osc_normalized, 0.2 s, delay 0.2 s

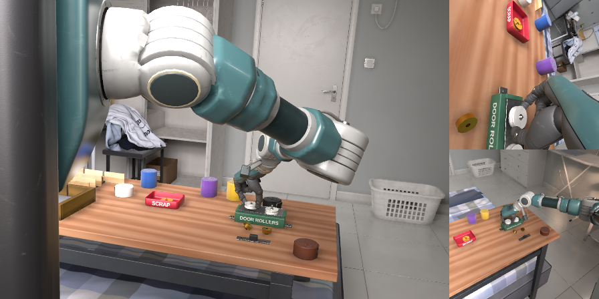R 640 -386 54, 23 -26 -94, 76 65 0, 19, tips 15 23 124, 15 69 126, 7 45 63, -10 43 56, -22 42 51. Camera -478 -177 432, 97 -11 -20, -10 -99 6

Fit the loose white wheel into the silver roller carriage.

[-0.001, -0.002, -0.008, 0.000, 0.000, 0.000, 0.93, 0.000, 0.000, 0.000, 0.000, 0.000, 0.000, 0.000, 0.000, 0.000, 0.000, 0.000, 0.000, 0.000, 0.000, 0.000]
